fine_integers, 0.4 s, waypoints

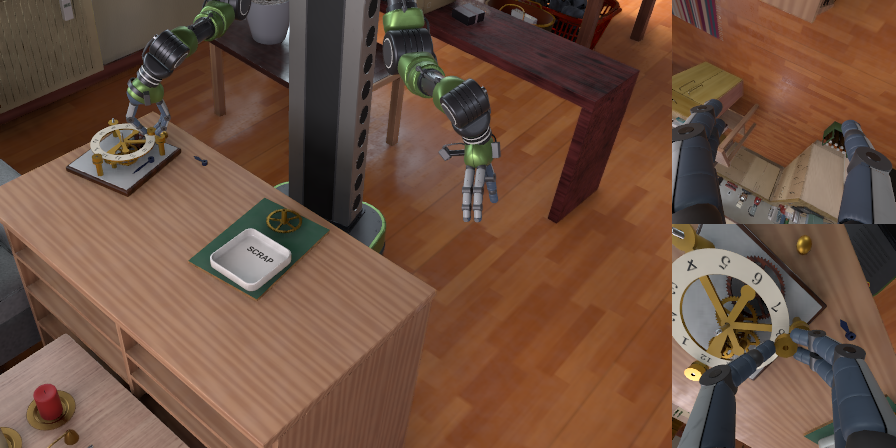R 497 -221 908, 0 -1 -100, -69 72 -1, 16, tips 0 -17 145, 12 15 146, -12 17 146. L 532 686 1057, 33 34 -88, -94 6 -33, 126, tips 0 75 145, 12 -74 147, -12 -74 147. Base. Camera 1766 919 2073, -68 -31 -67, -46 89 4
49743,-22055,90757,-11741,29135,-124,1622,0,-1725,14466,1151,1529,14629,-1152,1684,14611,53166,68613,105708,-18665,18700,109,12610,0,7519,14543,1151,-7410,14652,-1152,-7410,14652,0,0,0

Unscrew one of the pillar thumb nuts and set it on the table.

50909,-13301,87606,-9425,29959,15,79,0,-815,14160,1151,731,14332,-1152,881,14411,53175,68603,105708,-18674,18705,89,12610,0,7519,14543,1152,-7410,14652,-1151,-7410,14652,-2,3,-1
